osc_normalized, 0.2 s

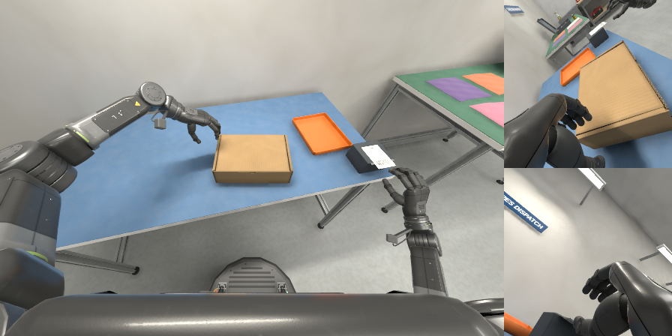R 408 -488 895, 97 18 -16, 16 3 99, 35, tips 15 22 125, 21 72 125, 4 72 126, -12 73 122, -28 75 109. L 562 172 936, 3 -11 -99, -26 96 -12, 56, tips 15 -12 125, 22 -83 126, 4 -83 125, -12 -83 121, -28 -85 110. Base. Head 0 52. Camera 81 -1 1390, 60 0 -80, 0 -100 0

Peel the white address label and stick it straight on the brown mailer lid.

[0.028, -0.139, -0.033, 0.002, -0.022, -0.006, 0.26, 0.000, 0.000, 0.000, 0.000, 0.000, 0.000, 0.000, 0.000, 0.000, 0.000, 0.000, 0.000, 0.000, 0.000, 0.000, 0.001, -0.002, -0.001, 0.000, 0.000, 0.000, -0.16, 0.000, 0.000, 0.000, 0.000, 0.000, 0.000, 0.000, 0.000, 0.000, 0.000, 0.000, 0.000, 0.000, 0.000, 0.000, 0.000, 0.000, 0.000, 0.000, 0.000]
